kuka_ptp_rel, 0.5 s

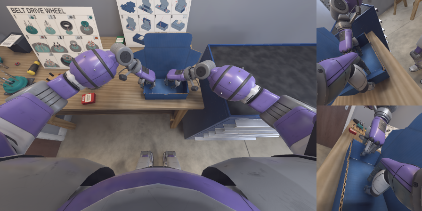R joints 48 41 -60 94 74 -42 -31, 440 -68 19, 6 13 -99, 42 90 15, 6, tips 16 33 123, 15 65 126, 6 43 74, -10 40 66. L joints 57 34 -62 95 71 -69 -36, 411 63 45, -2 15 -99, -9 98 15, 13, tips 15 -28 124, 15 -68 125, 6 -44 70, -10 -41 62. Torso joints 525. Base. Head 0 66. Camera 79 1 538, 41 0 -91, 0 -100 0

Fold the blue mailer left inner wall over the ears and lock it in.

R: PTP_REL {A1 -0.02, A2 0.05, A3 0.02, A4 -0.03, A5 0.13, A6 0.03, A7 -0.13}
R: GRIP(38.4)
R: SET_thumb({thumb_x -0.5, thumb_y -4.5, thumb_z -0.8})
L: PTP_REL {A1 -3.26, A2 2.55, A3 3.25, A4 0.12, A5 5.17, A6 4.74, A7 -5.82}
L: GRIP(0.0)
L: SET_thumb({thumb_x 0.2, thumb_y -9.4, thumb_z -2.7})
L: SET_index({index_x 0.7, index_y 6.9, index_z -2.3})
L: SET_middle({middle_x 0.1, middle_y 0.0, middle_z -1.2})
L: SET_ring({ring_x 0.0, ring_y -0.1, ring_z -1.0})
